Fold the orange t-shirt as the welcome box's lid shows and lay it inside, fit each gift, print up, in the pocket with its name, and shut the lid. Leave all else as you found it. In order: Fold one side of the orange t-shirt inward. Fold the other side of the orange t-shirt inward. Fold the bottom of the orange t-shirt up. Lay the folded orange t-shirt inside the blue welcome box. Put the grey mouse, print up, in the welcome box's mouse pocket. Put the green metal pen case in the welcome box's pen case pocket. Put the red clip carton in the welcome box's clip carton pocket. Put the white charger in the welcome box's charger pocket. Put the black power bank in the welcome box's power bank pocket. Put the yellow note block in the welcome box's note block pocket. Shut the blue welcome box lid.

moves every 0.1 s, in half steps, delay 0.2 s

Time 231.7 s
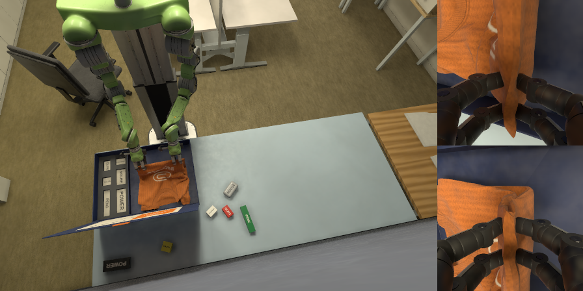C565 R397838371507593463483537591003t519490644i518509644m482510644r482491644e362776465 L449838381507593464483537591004t517510644i518490644m482491644r482510644e465775478

R494534536506500502500 L494534536506500502500
R493534538507500501500 L494534536506500502500
R493534538507498501500 L494534536507500501500
R494534536507498501500 L494534536507500501500
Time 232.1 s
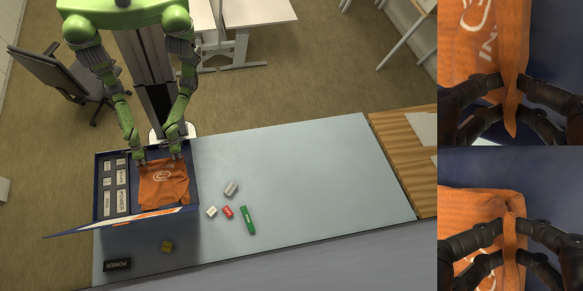C565 R396845379506594468483533593003t519490644i518509644m482510644r482491644e360776469 L448845389506594467483533593004t517510644i518490644m482491644r482510644e466775482

R495530532504500501500 L494530533506500502500
R495524529504500501500 L495524529506500502500
R495520525504500501500 L497518523
R497514516 L497514516
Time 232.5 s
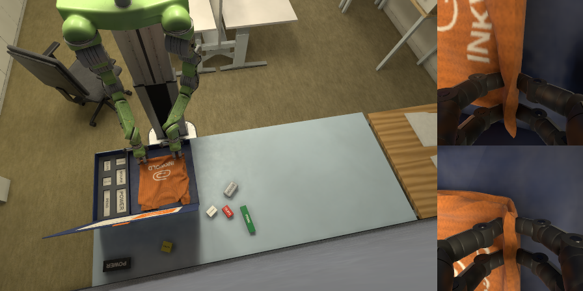C565 R395851385506596471482530594003t519490644i518510644m482511644r482491644e359776471 L446851395505596471483529594004t517510644i518490644m482491644r482510644e467775484

R498506509 L500508510502498501500
Li500534478
R500500500
hold
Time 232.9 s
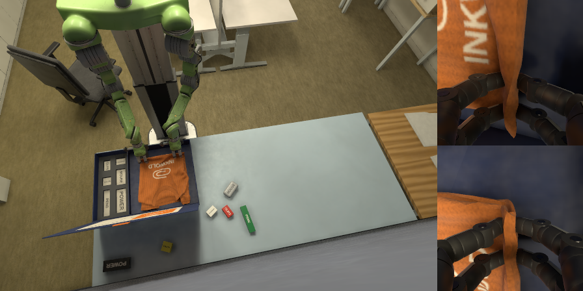C565 R394854388505596473482528594003t519490644i518510644m482511644r482491644e358776473 L446853397505596473482528594004t517510644i518490644m482491644r482510644e468775485

hold
hold
L500500500
hold
R500500500
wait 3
R502502501t500522488i500467479m500466478r500533479 L500502500t501477487i500532480m500531480r500467479
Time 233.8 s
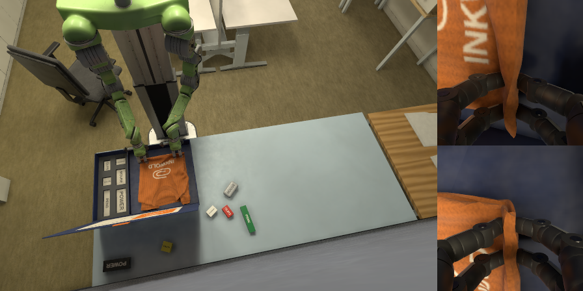C565 R394854387505596473482528594003t519490644i518510644m482511644r482491644e358776472 L446854397505596473482528594004t517510644i518490644m482491644r482510644e468775485

Rt500520489i500469481m500467480r500531481 L499504502t501479488i500530482m500529482r500469481
R500504503t500514493i500476487m500475487r500524488 L500504503t501485493i500523489m500522489r500477488
R497504503t499502499i500494497m500493497r500506498 L500504503t501497499i500506498m500505498r500494498
R499504504t499491502i500508502m500507501r500491502 L500504503t501508502i500492502m500491502r500508502
Rt500492503i500509503m500507502r500491503 Li500493503m500491503r500507502
